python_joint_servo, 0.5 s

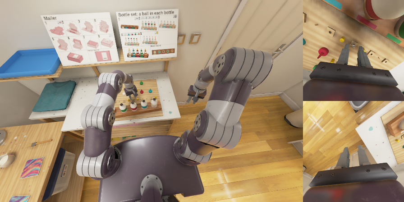R joints 26 8 25 110 0 38 0, 357 -331 220, -1 0 -100, 43 90 0, 28. L joints -11 55 20 63 0 42 30, 552 92 62, -1 0 -100, -33 94 0, 28. Torso joints 794. Base. Camera 13 -10 807, 54 -7 -84, -13 -99 0
right.servo_j([0.446, 0.141, 0.435, 1.916, -0.005, 0.662, -0.001])
right.gripper.move(0.028)
left.servo_j([-0.194, 0.968, 0.343, 1.095, 0.000, 0.738, 0.529])
left.gripper.move(0.028)
torso.move(0.794)
base.move(0.000, 0.000, 0.000)

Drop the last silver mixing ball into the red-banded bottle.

right.servo_j([0.445, 0.142, 0.435, 1.914, -0.005, 0.664, -0.001])
left.servo_j([-0.191, 0.985, 0.353, 1.090, 0.003, 0.704, 0.526])
